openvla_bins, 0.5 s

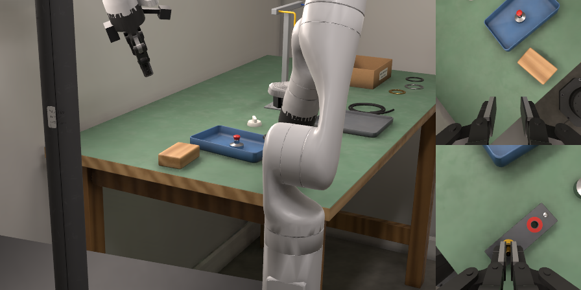R 147 32 1571, -15 75 64, 93 -11 34, 5. L -167 -187 1648, 26 78 58, 28 51 -81, 30. Camera 591, 1 -95 -32

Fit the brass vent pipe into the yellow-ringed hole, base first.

127 133 130 128 154 137 0 128 128 128 128 128 128 89
